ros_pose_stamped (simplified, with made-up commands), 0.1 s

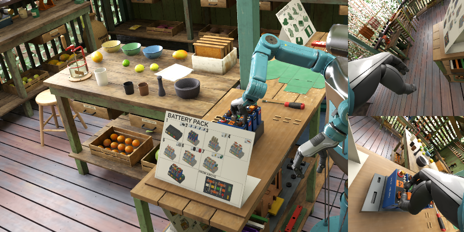R 523 -149 1043, 0 -1 -100, 39 -92 1, 7, tips 18 31 106, 18 63 108, 7 43 73. L 449 431 1195, 0 0 -100, -100 -1 0, 43, tips 15 -18 125, 21 -76 126, 5 -76 126. Base. Camera 882 1382 2036, -4 -86 -51, -98 12 -12
right_pose: {position: {x: 0.5231, y: -0.1488, z: 1.0427}, orientation: {x: 0.980, y: 0.197, z: 0.000, w: 0.004}}
right_gripper: {position: 0.0070}
right_thumb: {thumb_x: 0.0176, thumb_y: 0.0312, thumb_z: 0.1059}
right_index: {index_x: 0.0177, index_y: 0.0630, index_z: 0.1076}
right_middle: {middle_x: 0.0066, middle_y: 0.0434, middle_z: 0.0732}
left_pose: {position: {x: 0.4493, y: 0.4313, z: 1.1951}, orientation: {x: -0.709, y: 0.705, z: 0.000, w: 0.002}}
left_gripper: {position: 0.0428}
left_thumb: {thumb_x: 0.0154, thumb_y: -0.0177, thumb_z: 0.1247}
left_index: {index_x: 0.0211, index_y: -0.0755, index_z: 0.1257}
left_middle: {middle_x: 0.0048, middle_y: -0.0756, middle_z: 0.1259}
base: {forward: 0.0000, left: 0.0000, turn_left: 0.000}

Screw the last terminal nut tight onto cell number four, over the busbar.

right_pose: {position: {x: 0.5236, y: -0.1486, z: 1.0427}, orientation: {x: 0.973, y: 0.231, z: 0.000, w: 0.002}}
right_gripper: {position: 0.0074}
right_thumb: {thumb_x: 0.0178, thumb_y: 0.0311, thumb_z: 0.1059}
right_index: {index_x: 0.0175, index_y: 0.0629, index_z: 0.1075}
right_middle: {middle_x: 0.0066, middle_y: 0.0438, middle_z: 0.0742}
left_pose: {position: {x: 0.4491, y: 0.4313, z: 1.1953}, orientation: {x: -0.709, y: 0.705, z: 0.000, w: 0.002}}
left_thumb: {thumb_x: 0.0153, thumb_y: -0.0179, thumb_z: 0.1248}
left_index: {index_x: 0.0210, index_y: -0.0756, index_z: 0.1256}
